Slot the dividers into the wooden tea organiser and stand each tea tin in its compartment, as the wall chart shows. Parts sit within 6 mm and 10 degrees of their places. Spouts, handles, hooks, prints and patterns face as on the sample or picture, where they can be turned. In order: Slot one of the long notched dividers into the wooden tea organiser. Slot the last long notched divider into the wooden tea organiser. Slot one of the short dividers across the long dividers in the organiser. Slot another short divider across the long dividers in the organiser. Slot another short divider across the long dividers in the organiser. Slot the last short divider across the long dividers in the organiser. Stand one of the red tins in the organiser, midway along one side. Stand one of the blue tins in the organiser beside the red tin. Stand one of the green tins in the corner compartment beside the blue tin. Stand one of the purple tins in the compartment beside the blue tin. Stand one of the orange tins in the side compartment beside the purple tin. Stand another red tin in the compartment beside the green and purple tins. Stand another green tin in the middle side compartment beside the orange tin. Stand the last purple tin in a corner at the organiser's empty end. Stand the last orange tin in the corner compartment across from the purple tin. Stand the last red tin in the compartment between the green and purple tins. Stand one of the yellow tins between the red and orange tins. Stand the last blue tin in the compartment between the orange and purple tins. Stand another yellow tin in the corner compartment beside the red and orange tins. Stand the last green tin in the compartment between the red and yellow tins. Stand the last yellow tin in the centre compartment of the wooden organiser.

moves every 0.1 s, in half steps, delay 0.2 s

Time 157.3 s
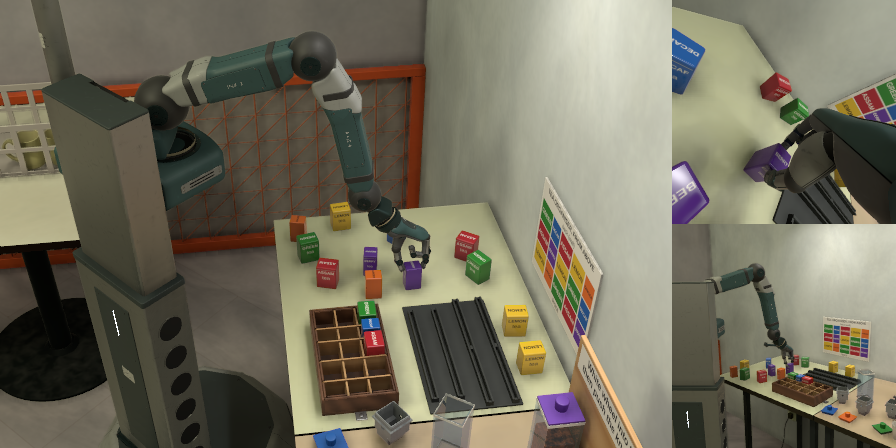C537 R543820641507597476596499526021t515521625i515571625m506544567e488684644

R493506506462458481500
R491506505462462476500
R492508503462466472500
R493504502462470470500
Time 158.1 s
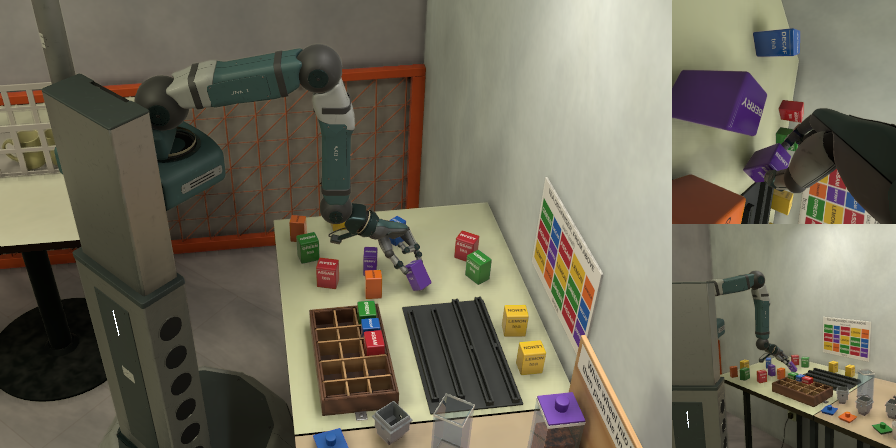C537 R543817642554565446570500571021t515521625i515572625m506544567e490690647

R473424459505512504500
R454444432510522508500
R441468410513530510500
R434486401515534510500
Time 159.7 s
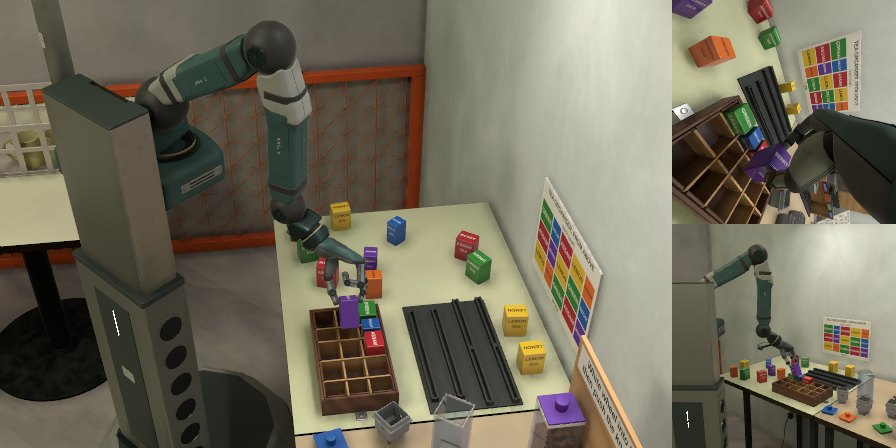C537 R504800589506584446599500511021t515521625i515572625m506544567e469665612

hold
R507506505508502507500
R515512512516502515500
R517518517520504521500
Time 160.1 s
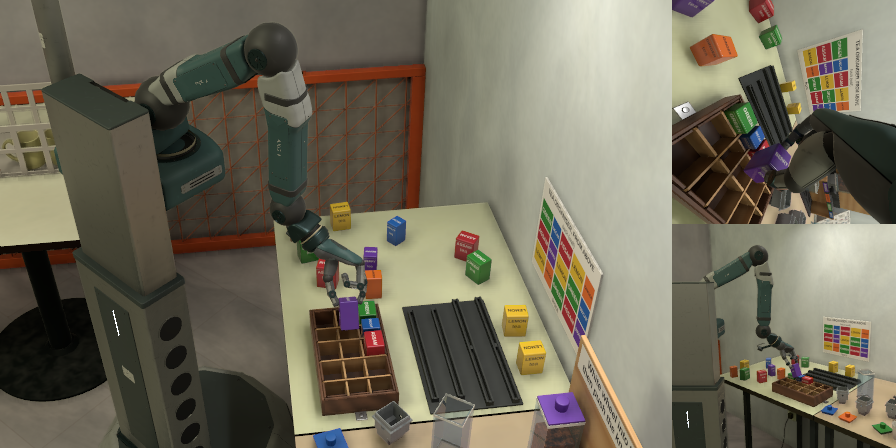C537 R504801589504585448599502511021t515521625i515572625m506544567e469665613

R517524517522506521500
R510530508514506514500
R501532498506504507500
R497528497
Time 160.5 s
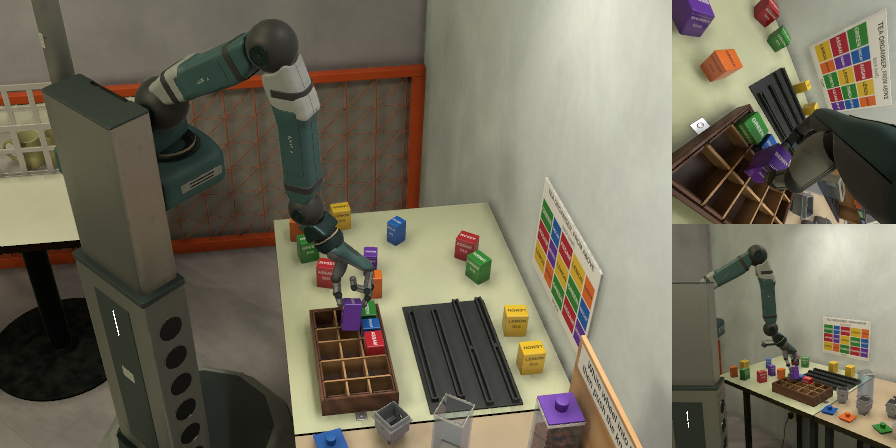C537 R507806592491591460599514508021t515521625i515572625m506544567e471666614

R497520497
R496516494500502500500
R494512489500504500500
R491510486500504500500
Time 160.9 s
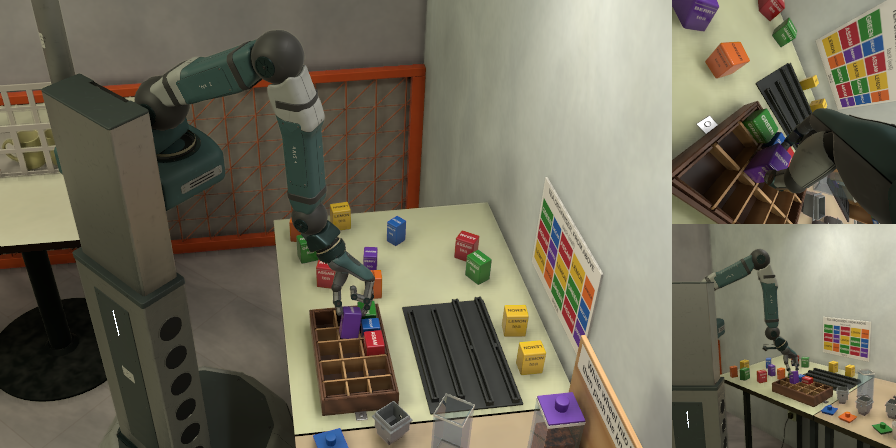C537 R506811591489591461599515507021t515521625i515572625m506544567e473670612

R489510485500504500500
R491516490
R493520495
R494514498
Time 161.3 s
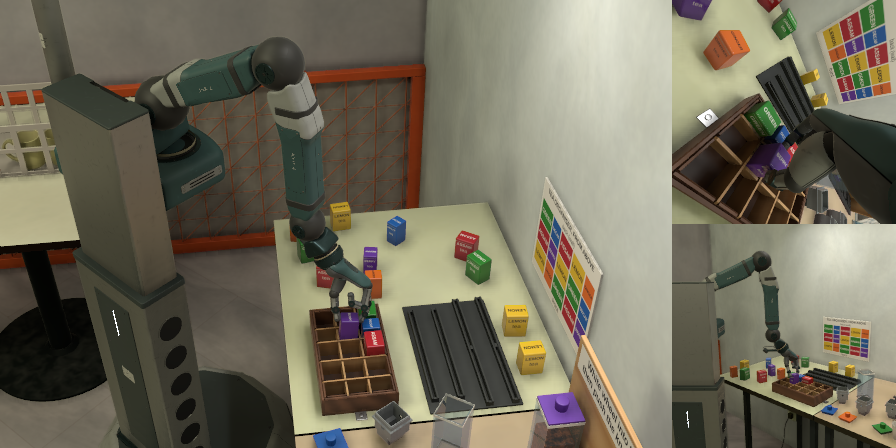C537 R505814589488591461599515504021t515522625i515572625m506544567e473673610

hold
hold
hold
hold
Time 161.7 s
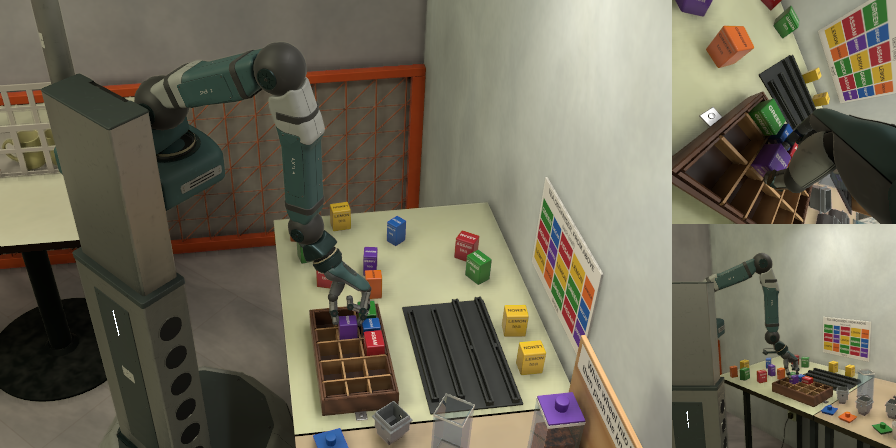C537 R504815589488591461599514504022t515520625i514570625m506544567e474674609

hold
hold
hold
hold
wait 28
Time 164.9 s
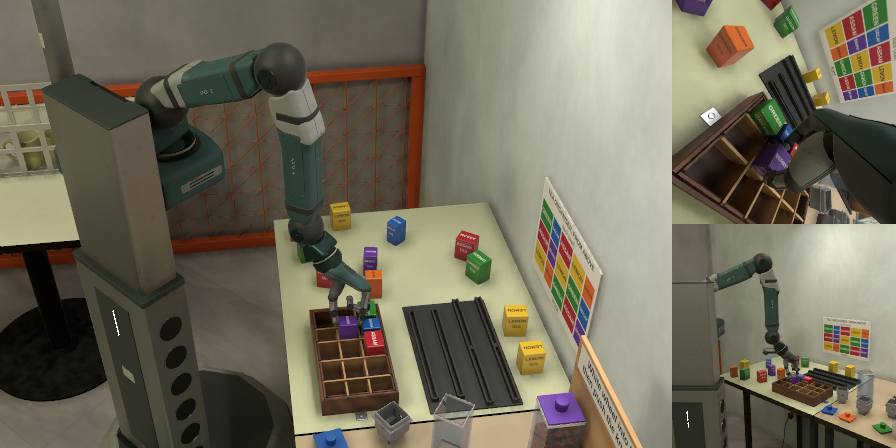C537 R504815589488591461599514504022t515520625i514570625m506544567e474674609

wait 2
Rt499507499i501497500m500501499
Rt500503499i501498500
Rt500499500i500501500m500499500
Rt500498500i500502500m500499501
Rt500496500i500505500
Rt500496500i500505500
Ri500505500
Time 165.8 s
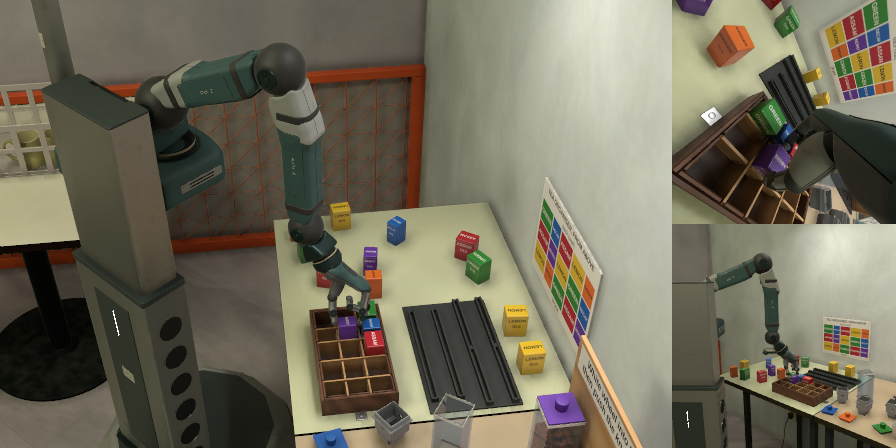C537 R504816589488591461599515504025t515517625i515571625m507543567e473674609

Ri500506501
hold
R501490498i499507501
R503472499
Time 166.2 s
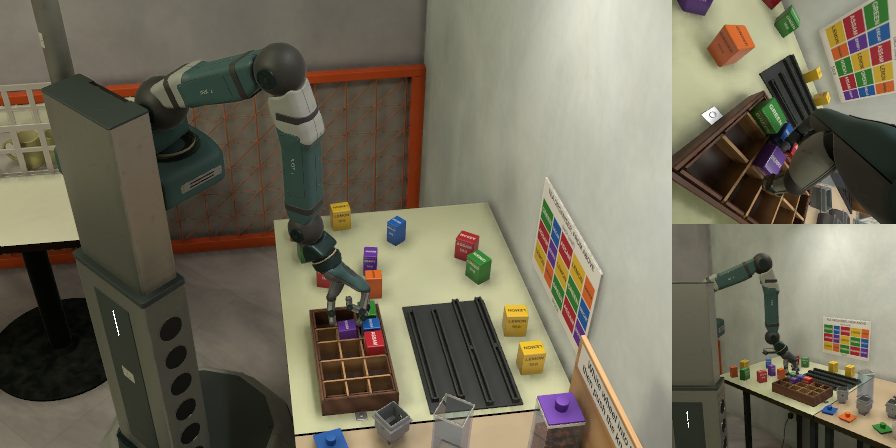C537 R504815589488591461599515504028t515514625i515572625m506543567e473674609

R510464523506504496500t500499500i500509500m500500503
R521468560514508491500i501506500m500500505
R532480588520510488500i501501500m500500505
R537492603524512488500t500500499m500500504
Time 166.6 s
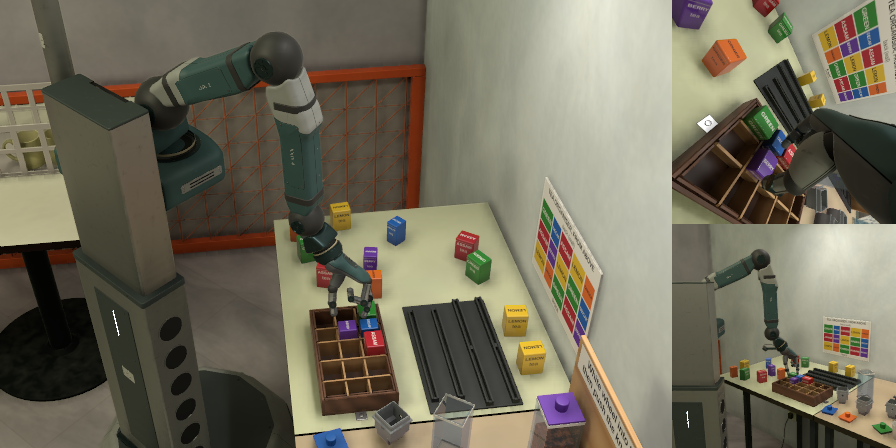C537 R506809595490593466599511502033t515514625i514581625m506543570e472668614

R540500611527514487500i500497500
R539502612527514487500
R536504605525512491500
R533508591522510494500
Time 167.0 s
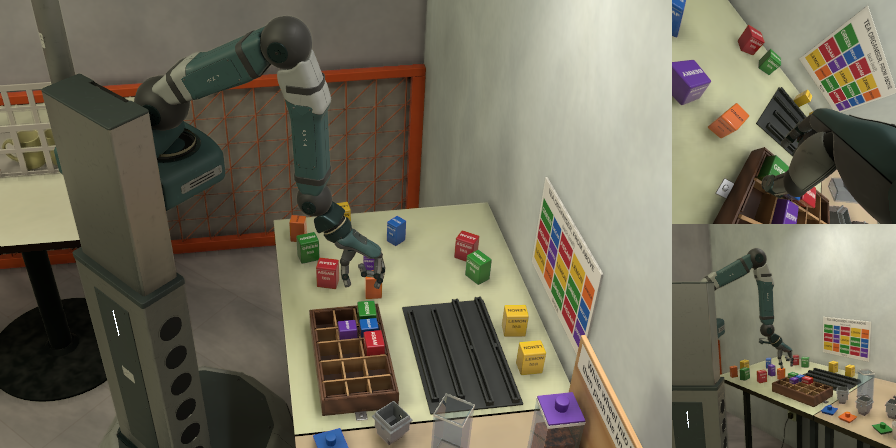C537 R515809618496599485600503493032t515514624i515579625m506543574e477668627

R522518563515506495500
R511526532508502497500
R503524510
R501514503
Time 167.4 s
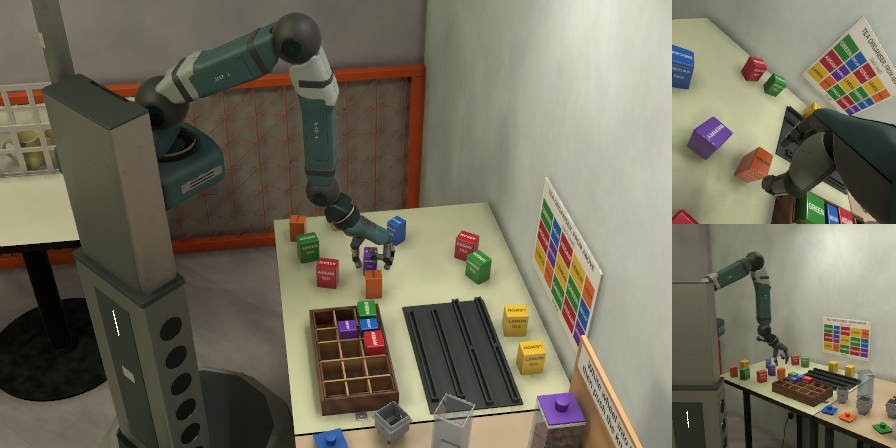C537 R519812632499600496599500489032t515514624i515579625m506543574e481672635

R499506502
R499502502500500500500
hold
hold
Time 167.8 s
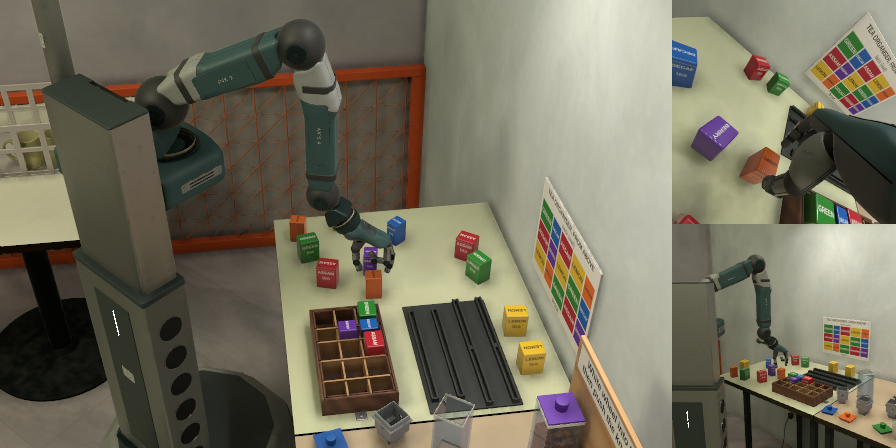C537 R520814632500600496599500488032t515514624i515579625m506543574e482674635

R499512502
R501524503
R501528503
R499524502
hold
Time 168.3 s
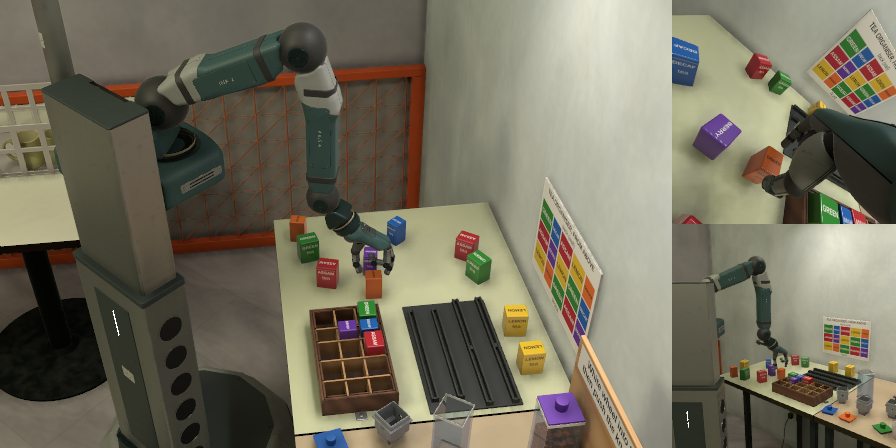C537 R520818632499600497599500489032t515514624i515579625m506543574e484678635

R500504500
hold
Rt500504501i500495500
hold
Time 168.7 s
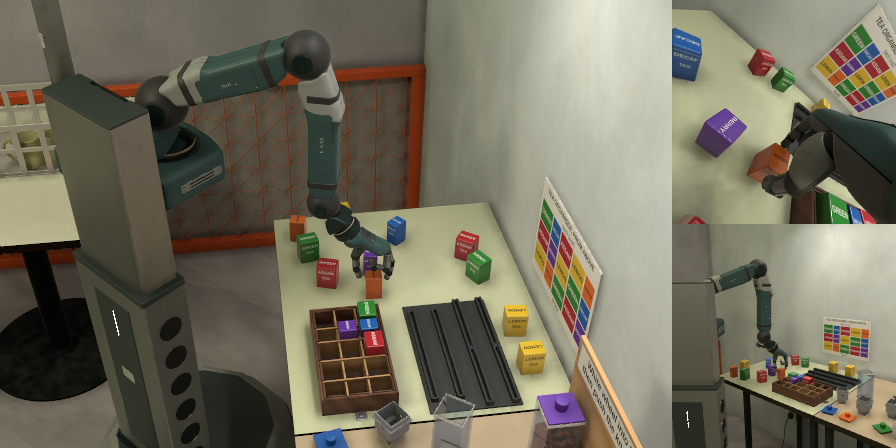C537 R520820633500600497599500489032t515514624i515579625m506543574e485680635

Rt500504500i500495500
Rt500505500i500494500
Rt500505500i500494500
Ri500494500
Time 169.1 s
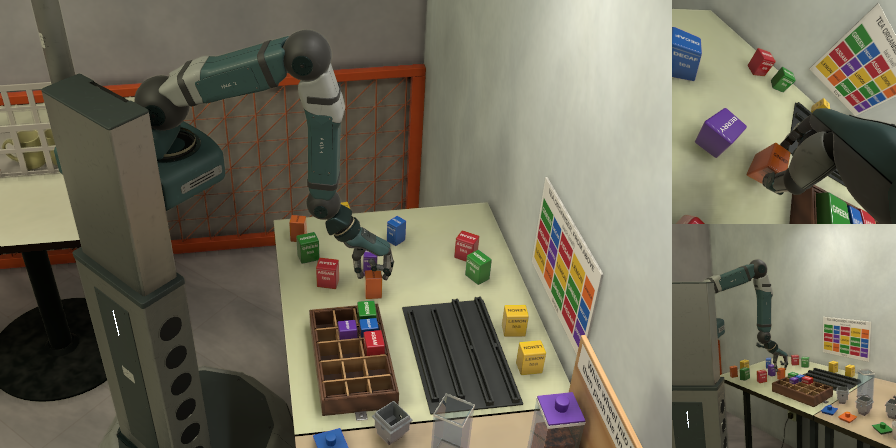C537 R520820633500600497599500489026t515518625i515574626m506543574e485680635

Rt500502499i500497499
Rt501505499i501495499m500500498
Rm500500497
Rt500507499i501493499m500500497
Rm500500497
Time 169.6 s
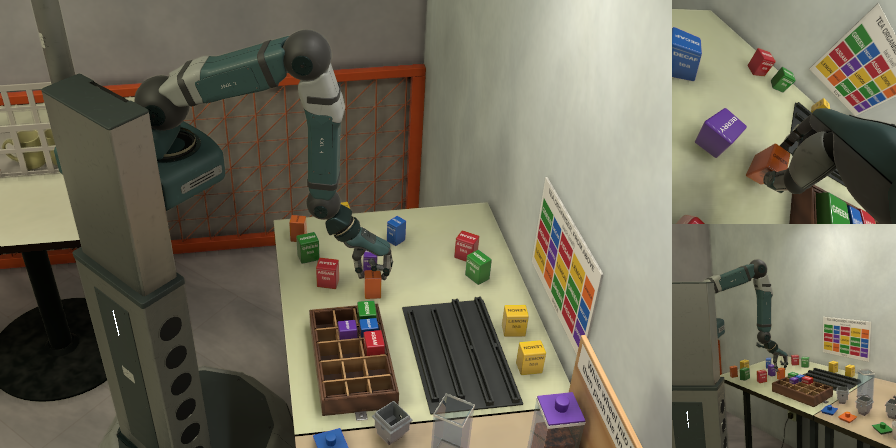C537 R520820633500600497599500489023t515520624i515571625m507543573e485680635

hold
Rm500500497
R500500500496494500500
R499500502489484500500
R500500504481474499500m500501498
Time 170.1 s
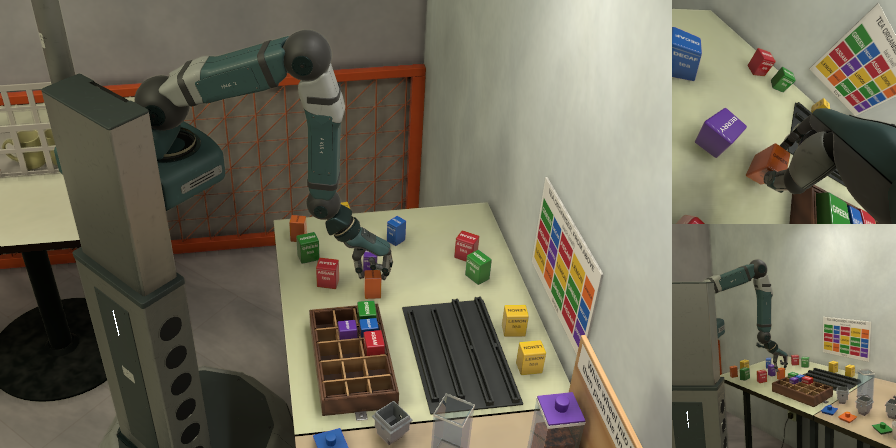C537 R520820632500600496599500489022t515520624i515571626m507543568e485680635

R500500506473462498500
R497502507467456498500
R495504507464454494500
R493504506463454490500
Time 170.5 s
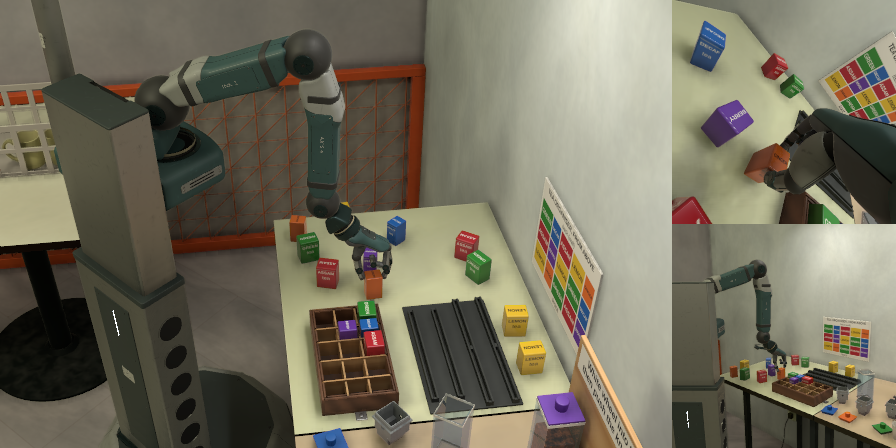C537 R520820633503598480599499512022t515520624i515571626m507544566e486680637

R493504506463458485500
R494504504462460481500
R494506504459462477500
R494496504462468476500
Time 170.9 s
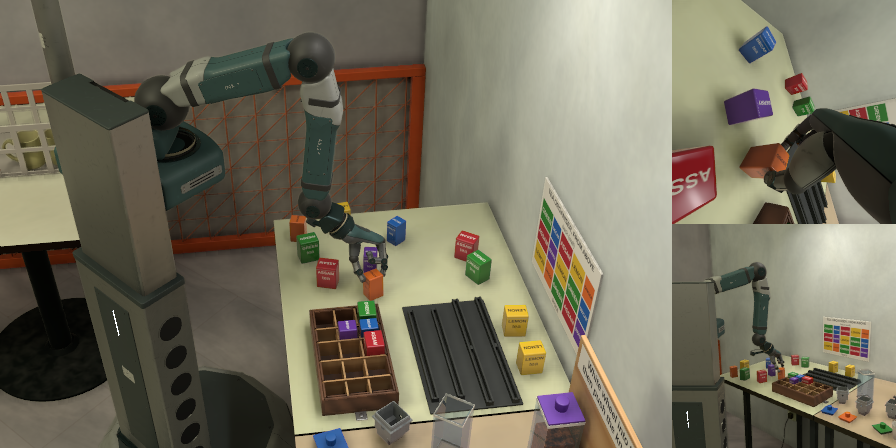C537 R519820633522588457590499544022t515520624i515571625m507544566e488685639

R495478502469476479500
R493454497480486486500
R487426490492498493500
R469424470504510501500
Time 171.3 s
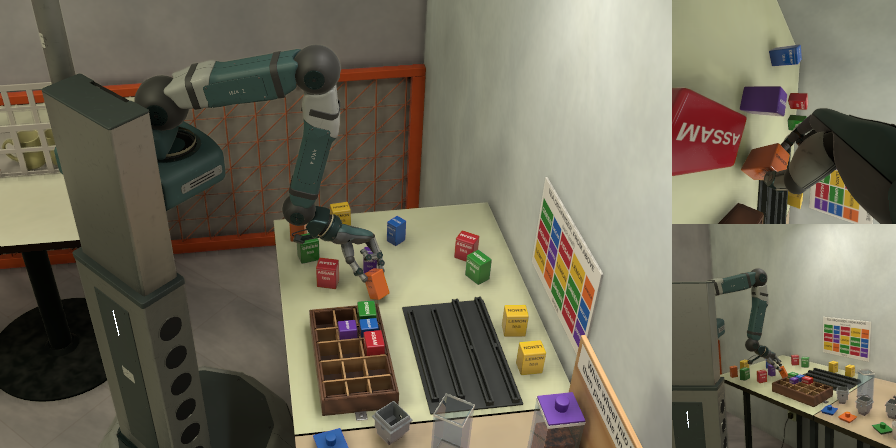C537 R519817633545570444578500563022t515520624i515571626m507544566e489689641

R443444443510524506500
R427464419516536508500
R424474405520544510500
R434478396520548508500
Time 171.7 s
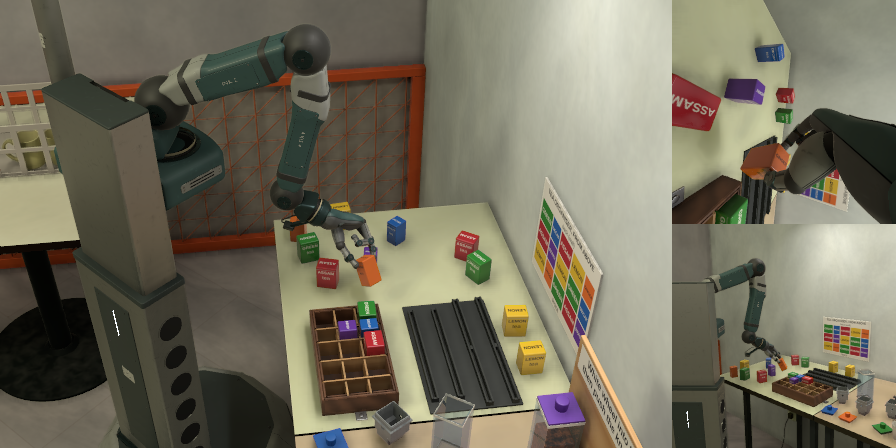C537 R509803625538572442584499554022t515520624i515571626m507544566e482674632

R447478384520552508500
R463480382521550506500
R477482385519548506500
R486492411514536503500
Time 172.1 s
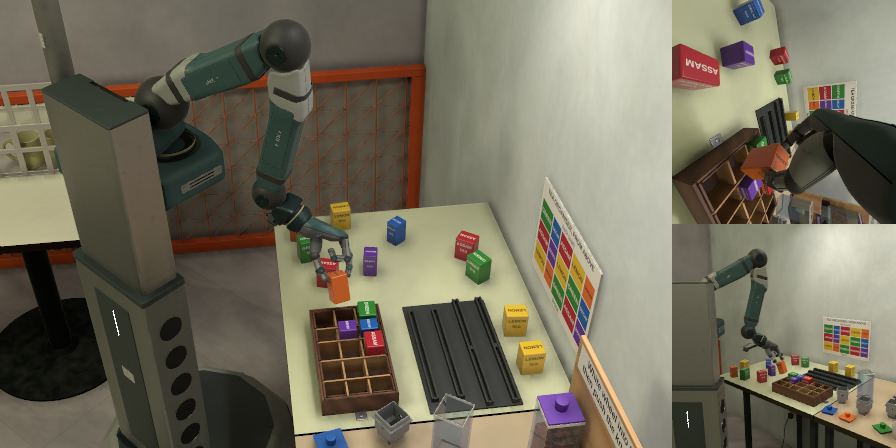C537 R496798603512583445598499520022t515520624i515571626m507544566e470664616

R492510445508520501500
R495518474502508501500
R497514490
R500508496
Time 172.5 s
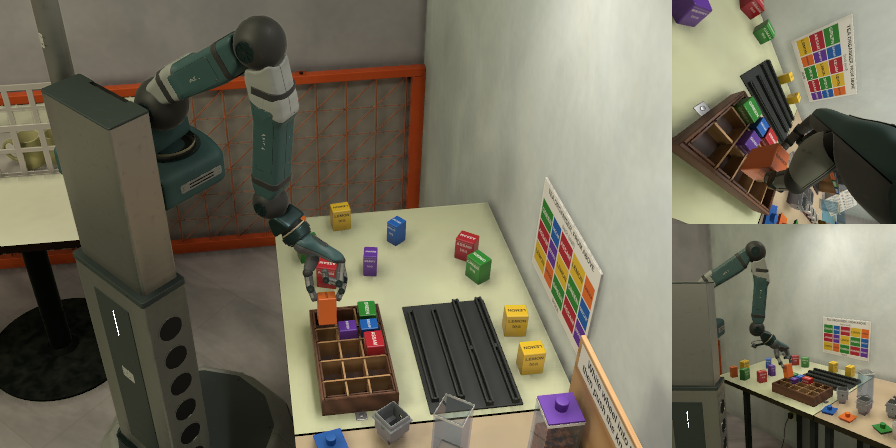C537 R492799588499588452600500499022t515520624i515571626m507544566e465663609

hold
hold
hold
R507506505508500507500
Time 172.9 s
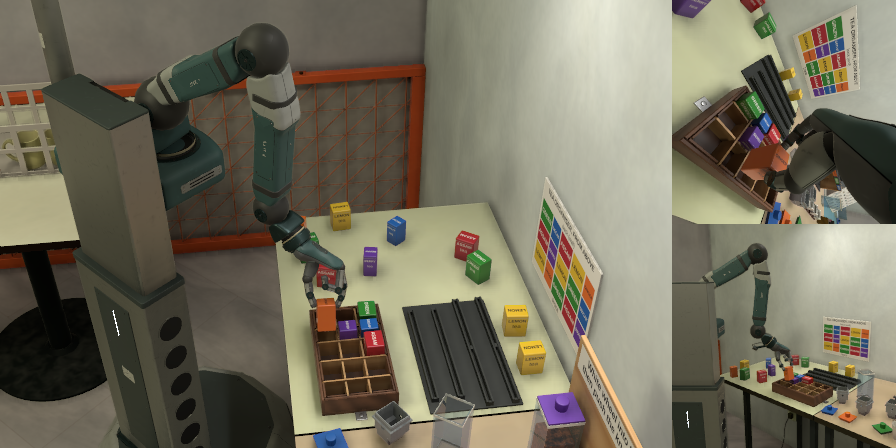C537 R492800587499588452600500498022t515520624i515571626m507544566e466664608

R513516510514502514500
R512528507512502513500
R507536505509502510500
R504534501
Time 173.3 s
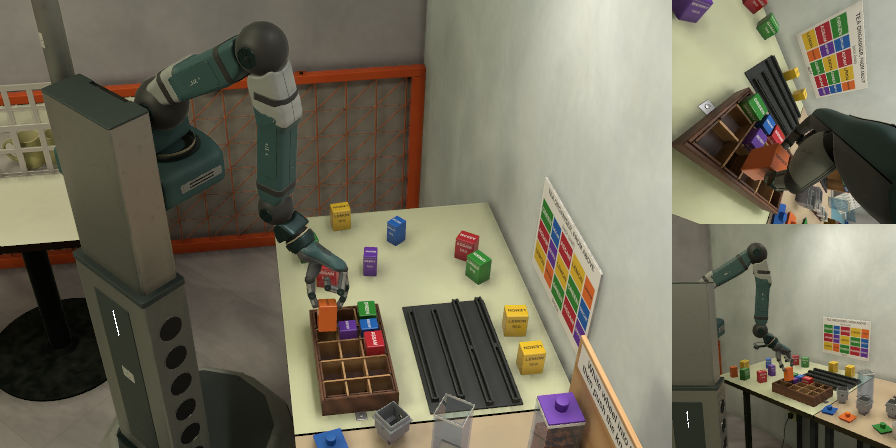C537 R494803588494590457600506498022t515520624i515571626m507544566e467664609

R499528497502502501500
R495524491500504500500
R492522488500504500500
R491522490
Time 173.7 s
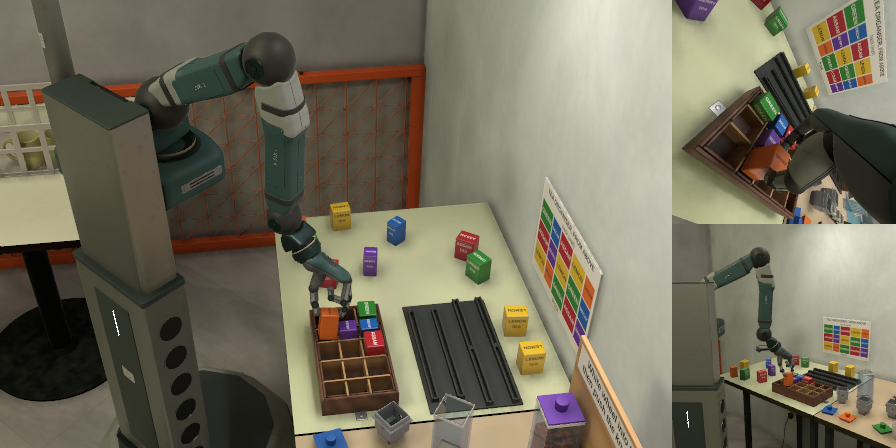C537 R494810588490591461599510497022t515520624i515571626m507544566e469670607

R493522497500502500500
R494514500
hold
R496506499
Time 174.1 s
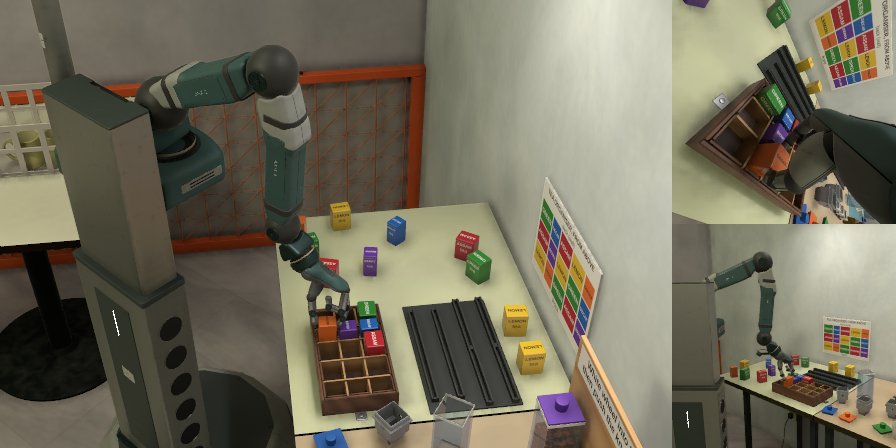C537 R493814587490591461599509495022t515520624i515570625m507544566e470674605

hold
Rt501504499i501496499
Rt500502500i500499500
Rt500499500i500501500
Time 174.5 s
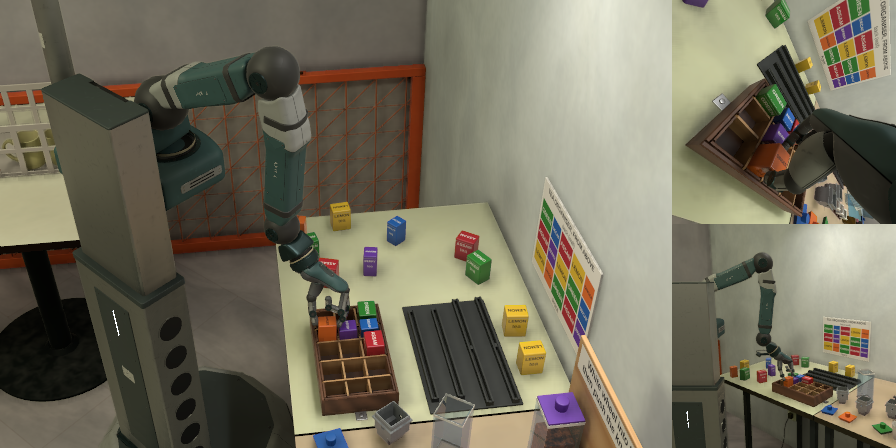C537 R493814587490591460600508494023t515520624i514570625m507544566e471674605

Rt500497500i500503500
Rt500496500i500505500
hold
Rt500499500
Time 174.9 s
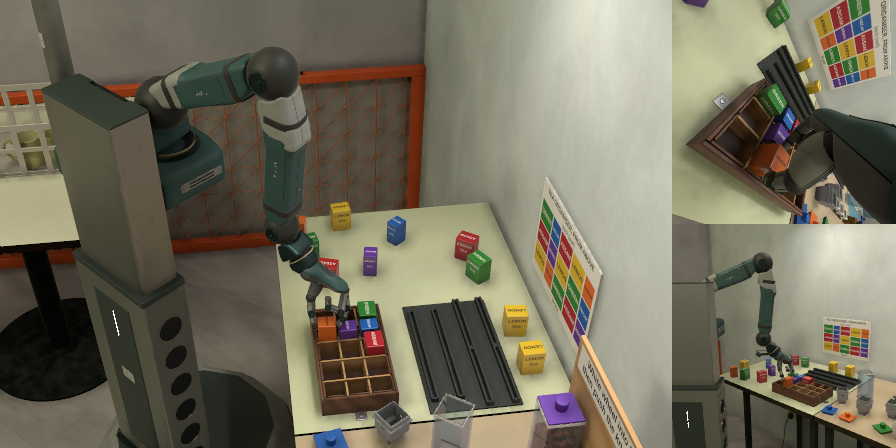C537 R493814587490591461599508494026t515517624i514572625m507544566e470674605

Ri500504501
R499502497i501504501
R500486500i501505501
R507468505499496502500t500498500i501508501m500500502
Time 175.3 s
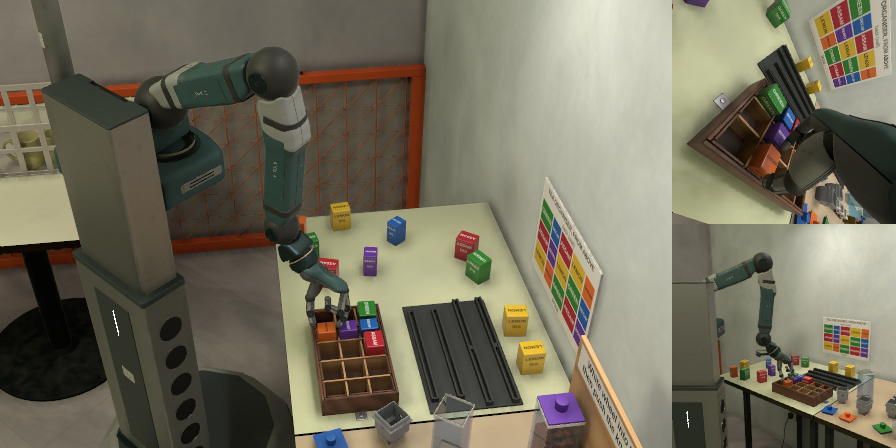C537 R493814587490591461599509494028t515516624i514574625m507544566e470674605

R532466532496484499500i500504500m500499505
R562476561493472497500t500499500i500501500m500500506
R580488579491464496500m500500505
R588498587491462494500m500500503
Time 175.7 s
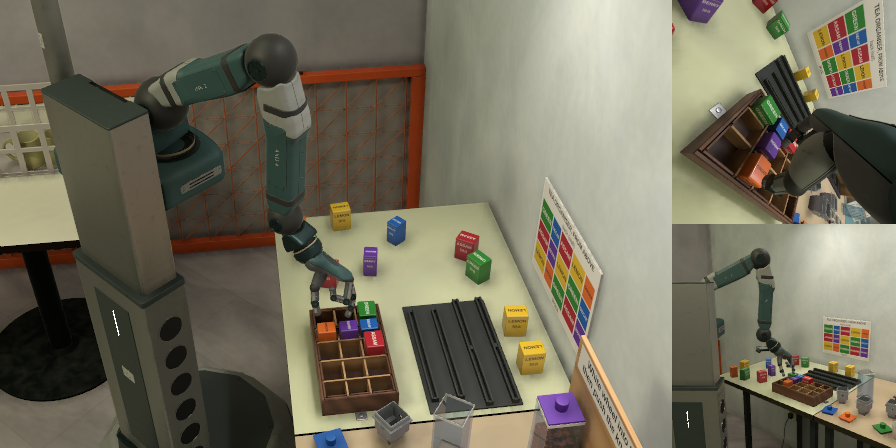C537 R500808593495590457600508506033t515514624i515580625m507544570e471669612

R588502588491464494500m500500502
R589502589492466493500
R591502592492466493500
R591504592492468493500
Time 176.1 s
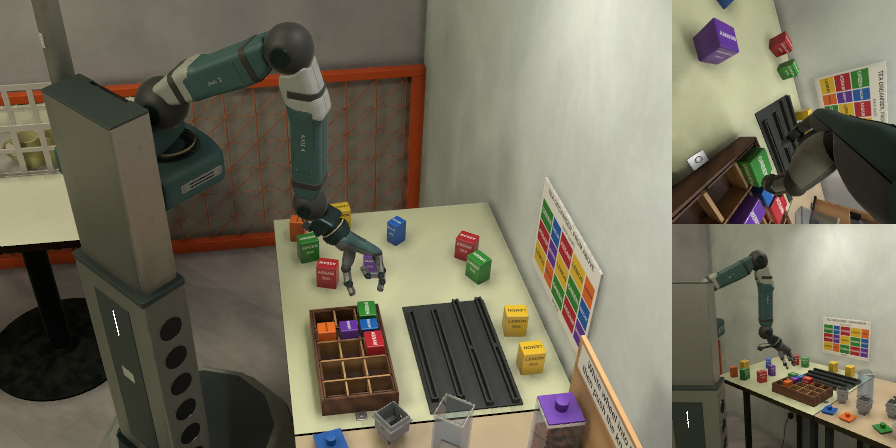C537 R519808611511587452595506532032t515514624i515580626m507544574e479671626

R589502591492470493500
R589502591493472491500
R591502592493474491500
R589504591495474491500
